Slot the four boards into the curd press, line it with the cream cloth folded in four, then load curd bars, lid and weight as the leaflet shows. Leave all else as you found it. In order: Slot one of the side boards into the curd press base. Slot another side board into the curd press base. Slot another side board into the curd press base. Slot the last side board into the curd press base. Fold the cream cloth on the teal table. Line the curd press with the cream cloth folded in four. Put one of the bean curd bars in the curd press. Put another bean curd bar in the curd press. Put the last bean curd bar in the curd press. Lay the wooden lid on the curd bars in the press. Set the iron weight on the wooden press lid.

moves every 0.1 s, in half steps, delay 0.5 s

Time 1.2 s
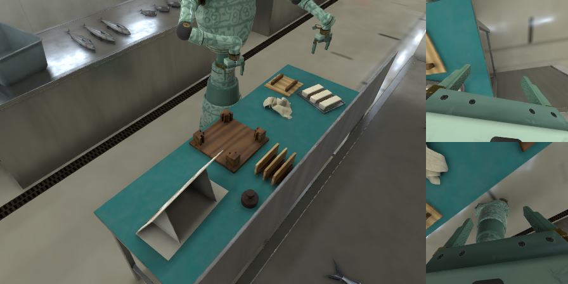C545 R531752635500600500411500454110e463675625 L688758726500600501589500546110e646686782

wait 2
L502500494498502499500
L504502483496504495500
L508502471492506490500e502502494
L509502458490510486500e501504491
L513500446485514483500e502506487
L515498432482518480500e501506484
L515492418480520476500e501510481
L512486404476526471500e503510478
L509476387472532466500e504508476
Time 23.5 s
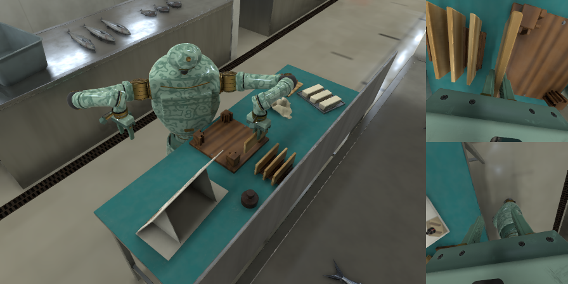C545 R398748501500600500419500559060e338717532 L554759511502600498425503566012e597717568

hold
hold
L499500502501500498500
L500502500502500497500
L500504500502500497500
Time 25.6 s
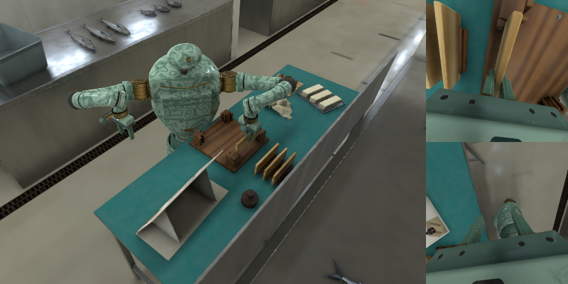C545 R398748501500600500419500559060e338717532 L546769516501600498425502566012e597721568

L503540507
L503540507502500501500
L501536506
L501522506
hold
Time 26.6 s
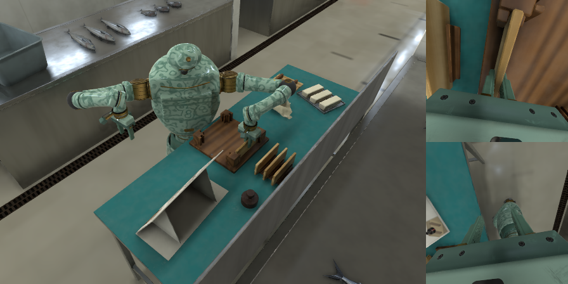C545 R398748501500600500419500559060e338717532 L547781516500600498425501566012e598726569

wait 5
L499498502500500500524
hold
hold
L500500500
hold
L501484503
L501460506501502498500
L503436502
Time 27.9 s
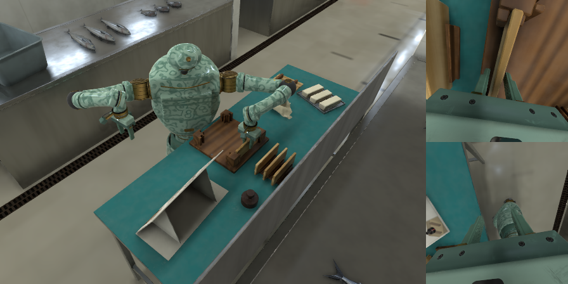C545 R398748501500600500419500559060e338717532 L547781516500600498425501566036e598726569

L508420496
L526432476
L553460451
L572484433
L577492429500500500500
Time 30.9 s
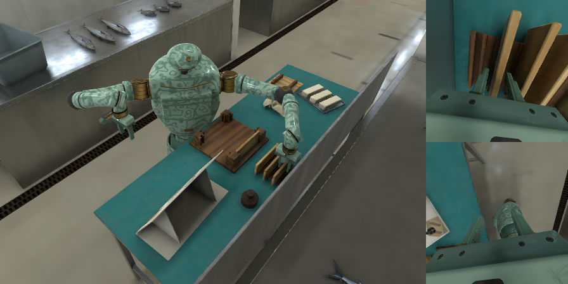C545 R398748501500600500419500559060e338717532 L589784480500600498425501566036e592726554

hold
hold
L501498503
L501480503
L499454502
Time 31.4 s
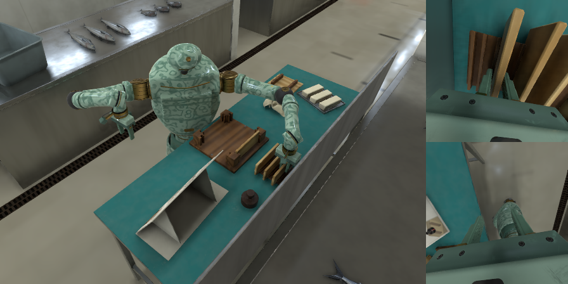C545 R398748501500600500419500559060e338717532 L589785480500600498425501566011e592727554

L499428502
L499410502
L492410504500504500500
L479424510500510500500
L462448517500520500500
L444476525500530500500
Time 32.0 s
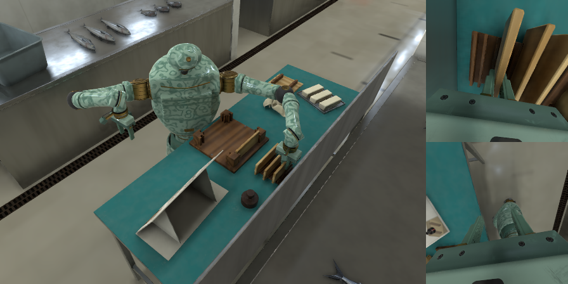C545 R398748501500600500419500559060e338717532 L589779480500600498425501566012e592725554

L436494529500536500500
L434500530500538500500e505492513
L431500530500536500500
L428498531500536500500
L431498530502536501500
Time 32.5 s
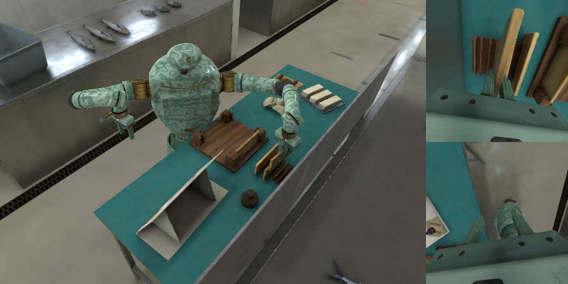C545 R398748501500600500419500559060e338717532 L583760482500600498433502574012e591716555

L431500530502538501500
L431500530500538500500
L431498530500536500500
L431498530500536500500
L432498529500536500500
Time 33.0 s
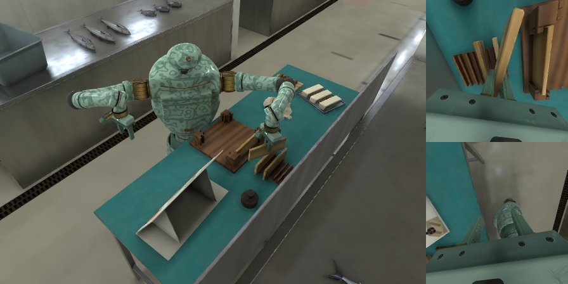C545 R398748501500600500419500559060e338717532 L565760490501600497462503592012e593714558

L432498529500536500500
L431498530500538500500
L431500530503538499500
L432498529503536499500
L432498529500536500500
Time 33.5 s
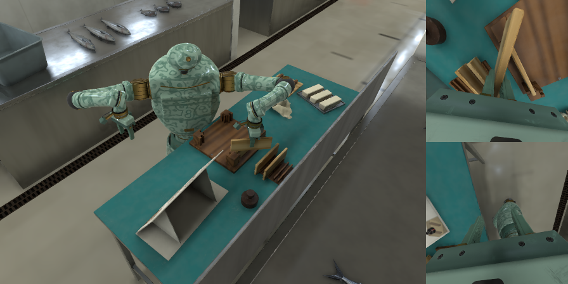C545 R398748501500600500419500559060e338717532 L546760498500600497496503600012e591713556

L432498529500536500500
L432498529500536500500
L432498529500536500500
L436502527500536500500
L443506527500532500500
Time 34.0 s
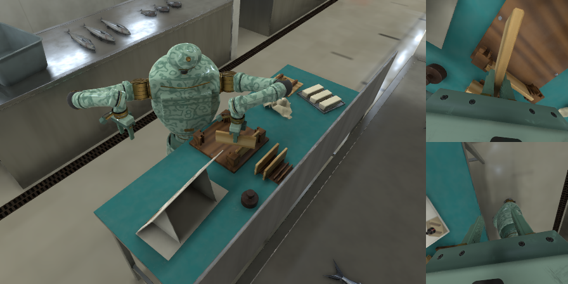C545 R398748501500600500419500559060e338717532 L527760506501600498530502595012e587711549

L460516519502522501500
L480530508
L493528503
L499512502499500502500
hold
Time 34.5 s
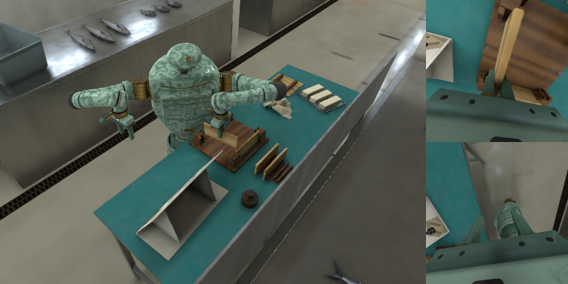C545 R398748501500600500419500559060e338717532 L511760512501600497558502581012e578709539

hold
hold
L498498499502500501500
L496500495503500502500
L493500493505500503500
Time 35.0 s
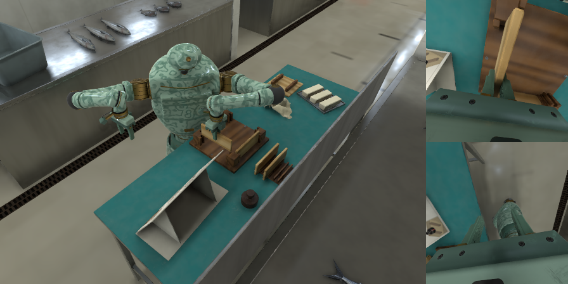C545 R398748501500600500419500559060e338717532 L505766515500600498566502575012e575711535

L493500493504500505500
L493502495502500504500
L498506499502500504500
L501506498
L505502496
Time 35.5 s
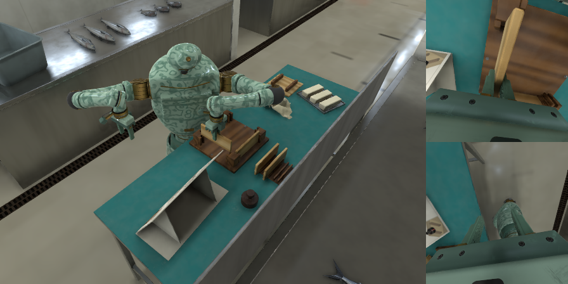C545 R398748501500600500419500559060e338717532 L504766514499600499566501575012e575712535

L507502497
L504504498499500497500
L503506499498500496500
L500508500496500495500
L499510502
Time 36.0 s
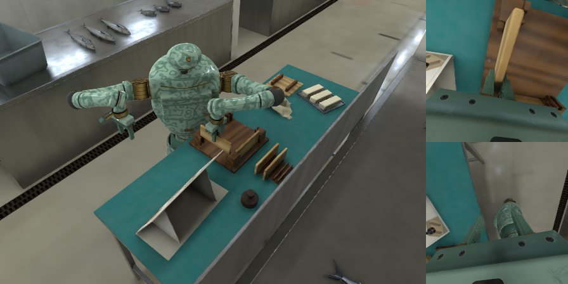C545 R398748501500600500419500559060e338717532 L504767513495600502566502575012e575714535

L499510502
L501508503498500499500
hold
hold
hold
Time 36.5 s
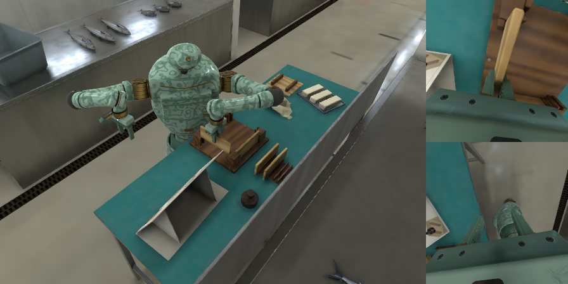C545 R398748501500600500419500559060e338717532 L504768513497600501566501575012e575714534

L499512502
L499528502
L499536502
L499538502
L500536500
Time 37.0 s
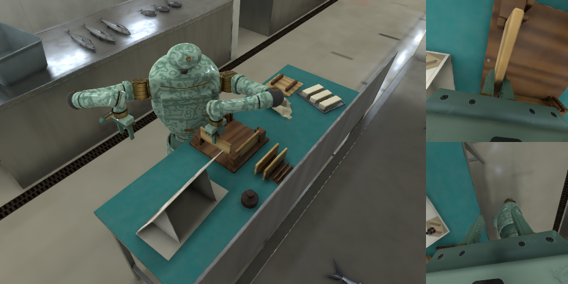C545 R398748501500600500419500559060e338717532 L504770513498600500566501575012e574714534

L500532500
L499518502
L499506502502500501500
hold
hold
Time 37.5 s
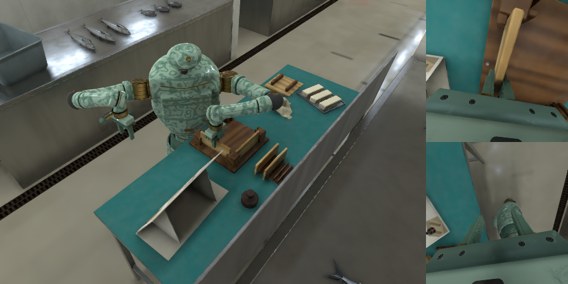C545 R398748501500600500419500559060e338717532 L504778513499600500566501575012e574718533

L500500500500500500524
hold
hold
L501498503
L501494503
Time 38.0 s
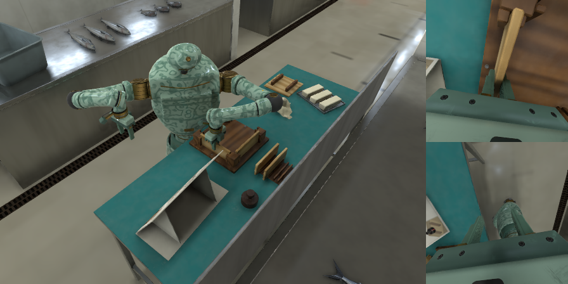C545 R398748501500600500419500559060e338717532 L503782513499600500566501575012e574721532

L500472500
L500446500
L506426499500498500500
L514422497500494500500
L529446493502482501500
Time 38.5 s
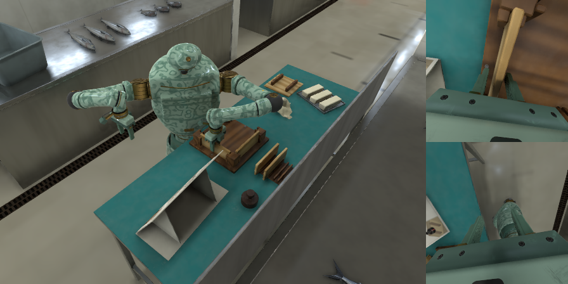C545 R398748501500600500419500559060e338717532 L504782513499600500566501575036e574721532

L544474489502470501500
L555492484500464500500
L556496482500464500500
L556496482501464498500
L558496482499464497500
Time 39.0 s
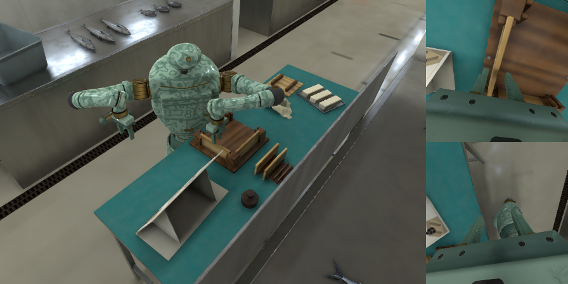C545 R398748501500600500419500559060e338717532 L506766512498600500564501577036e575713535

L558496482498464499500
L558496482500464500500
L556496482500464500500
L556496482500464500500
L558496482501464498500
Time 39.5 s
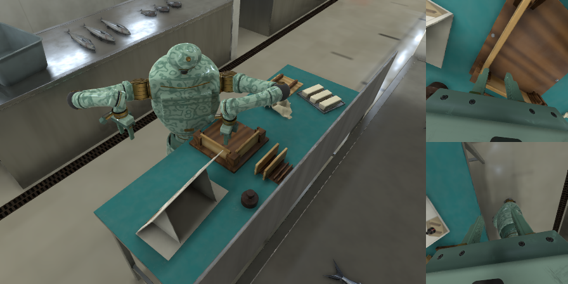C545 R398748501500600500419500559060e338717532 L520764507498600500535501594036e583713544

L558498482499464497500
L556496482498464499500
L556496482500464500500
L558496482500464500500
L558496482498464499500
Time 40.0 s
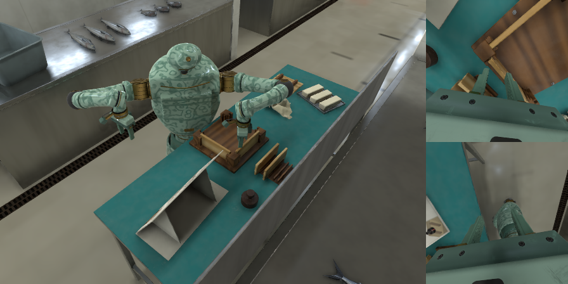C545 R398748501500600500419500559060e338717532 L536763502498600499501501600036e589715552

L556496482499464497500
L556496482501464498500
L557496481500464500500
L557496481498466499500
L552500484500466500500
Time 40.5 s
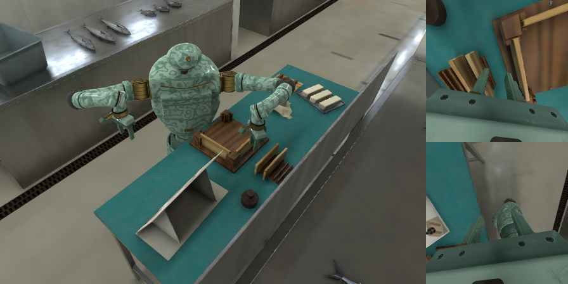C545 R398748501500600500419500559060e338717532 L552762497498600499467501594036e593716558

L546504486500466500500
L545514484498474499500
L541524482499484497500
L530536484500492500500
L518542488
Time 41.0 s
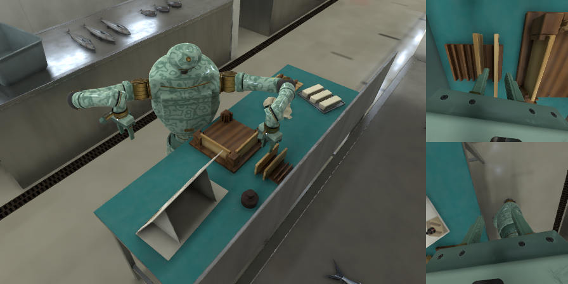C545 R398748501500600500419500559060e338717532 L566762492499600499440500580036e594717560

L509528494
hold
hold
hold
L502516501
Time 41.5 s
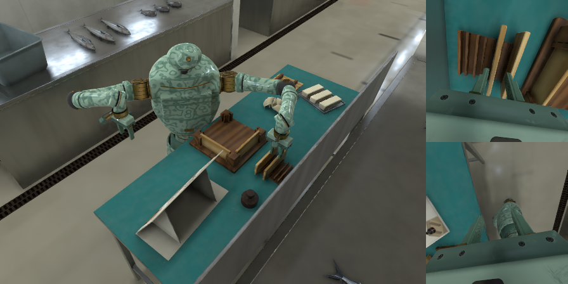C545 R398748501500600500419500559060e338717532 L578768487499600499425500566036e594719559

L503534502499500497500
L504544505
L504542505
L502542504
L502536504
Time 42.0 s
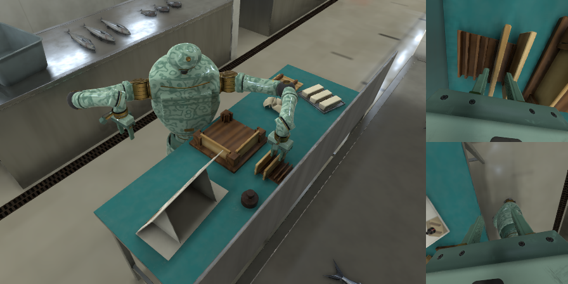C545 R398748501500600500419500559060e338717532 L579771487499600498425500566036e594721559

L501522503
hold
hold
hold
L500498500499500497464
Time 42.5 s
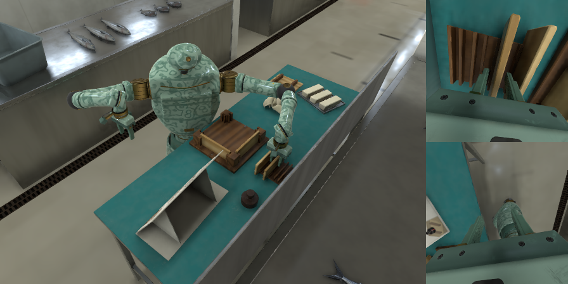C545 R398748501500600500419500559060e338717532 L580783488500600498425501566036e595725560

hold
L500498500500500500500
L502500501
L502494501
L499472502
L499442502
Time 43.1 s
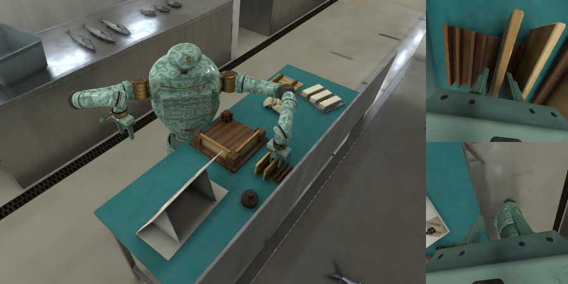C545 R398748501500600500419500559060e338717532 L580785488501600498425502566034e595727560

L499418502
L499408502500502500500
L489416505500508500500e494460498
L480434511500514500500e494462501
L472460517501524498500
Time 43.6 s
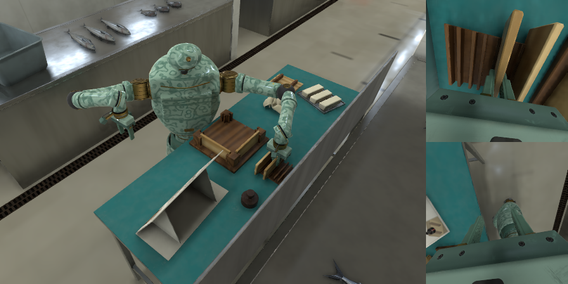C545 R398748501500600500419500559060e338717532 L580782488501600498425502566012e595726560

L465484522501532498500
L461496525500536500500
L460498523502536501500
L460498523502538501500
L457498524500538500500
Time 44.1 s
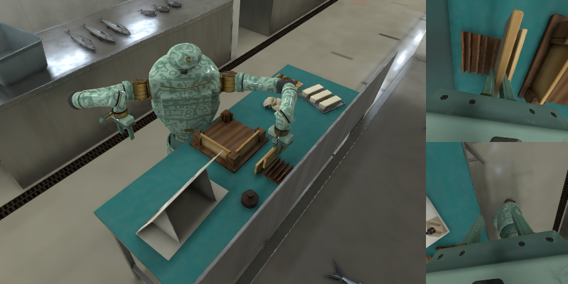C545 R398748501500600500419500559060e338717532 L578763488501600498428502569012e594716560

L459498525500536500500
L459498525500536500500
L459498525500536500500
L460498523500536500500
L460498523502538501500
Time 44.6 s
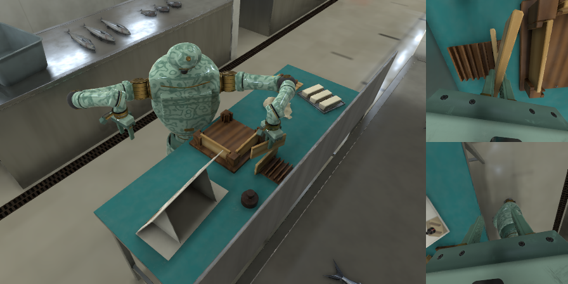C545 R398748501500600500419500559060e338717532 L569759494501600498452502588012e594715562

L459498525502538501500
L459498525501536498500
L460498523501536498500
L460498523500536500500
L459498525500536500500
